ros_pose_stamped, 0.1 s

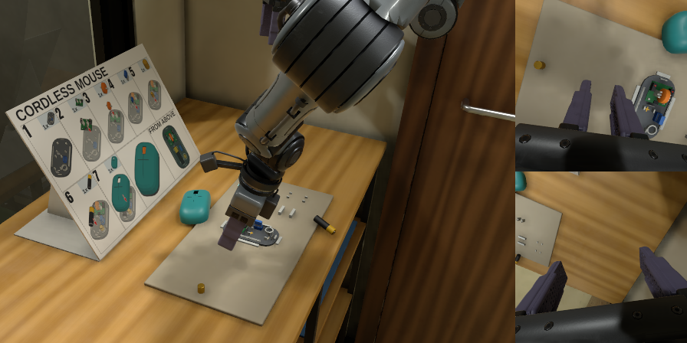R 500 -207 287, 3 13 -99, 54 -83 -10, 94. L 376 259 64, 33 5 -94, 15 -99 0, 27. Base. Camera 67 952 646, 31 -80 -51, -92 -39 5
right_pose: {position: {x: 0.5005, y: -0.2070, z: 0.2865}, orientation: {x: -0.957, y: -0.281, z: -0.033, w: 0.060}}
right_gripper: {position: 0.0940}
left_pose: {position: {x: 0.3763, y: 0.2587, z: 0.0640}, orientation: {x: -0.983, y: -0.076, z: -0.169, w: 0.014}}
left_gripper: {position: 0.0274}
base: {forward: 0.0000, left: 0.0000, turn_left: 0.000}

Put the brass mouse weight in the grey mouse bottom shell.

right_pose: {position: {x: 0.5004, y: -0.2070, z: 0.2865}, orientation: {x: -0.957, y: -0.281, z: -0.033, w: 0.059}}
left_pose: {position: {x: 0.3834, y: 0.3119, z: 0.0620}, orientation: {x: -0.979, y: -0.115, z: -0.166, w: 0.017}}
base: {forward: -0.0003, left: 0.0002, turn_left: 0.000}
